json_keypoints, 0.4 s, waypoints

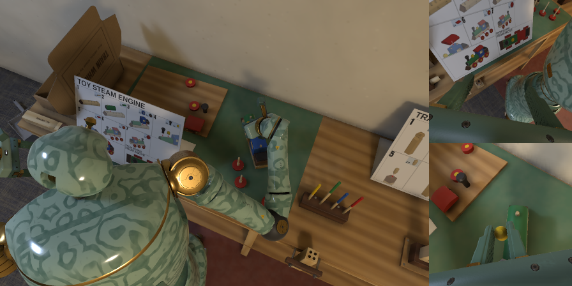R 282 -538 102, 64 7 -77, 10 -100 -1, 21. L 369 143 218, -5 -71 -70, -100 7 0, 84. Base. Camera -233 -185 1131, 42 -18 -89, -40 -91 -1
{"right": {"points": [205.2, -545.6, 193.9, 279.6, -517.3, 101.8, 283.6, -558.0, 101.6]}, "left": {"points": [374.8, 228.6, 302.5, 317.2, 147.2, 217.9, 420.9, 139.7, 218.4]}, "base": [0.0, 0.0, 0.000]}

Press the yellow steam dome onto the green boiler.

{"right": {"points": [193.7, -549.6, 193.7, 269.0, -533.4, 101.1, 270.6, -553.3, 101.1]}, "left": {"points": [375.1, 228.6, 302.4, 317.4, 147.2, 217.9, 421.2, 139.7, 218.3]}}
